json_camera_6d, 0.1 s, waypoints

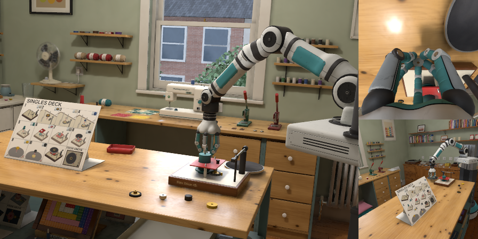R 128 147 1822, -4 98 17, 25 18 -95, 20, tips 0 -18 146, 18 -6 146, 11 14 146, -10 14 145, -17 -6 146. Base. Camera 538, 5 -98 -17
{"arm": {"position": [0.128, 0.147, 1.822], "rotation": [0.966, -0.001, 0.257, 0.254, 0.177, -0.951], "gripper": 0.020, "thumb": [0.000, -0.018, 0.146], "index": [0.018, -0.006, 0.146], "middle": [0.011, 0.014, 0.146], "ring": [-0.010, 0.014, 0.145], "little": [-0.017, -0.006, 0.146]}, "base": [0.000, 0.000, 0.000]}

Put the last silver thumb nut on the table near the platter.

{"arm": {"position": [0.118, 0.183, 1.869], "rotation": [0.975, 0.007, 0.224, 0.219, 0.185, -0.958], "gripper": 0.005, "thumb": [0.000, -0.006, 0.140], "index": [0.001, -0.001, 0.136], "middle": [0.001, 0.000, 0.136], "ring": [0.000, 0.003, 0.136], "little": [0.000, -0.002, 0.135]}, "base": [0.000, -0.001, 0.000]}
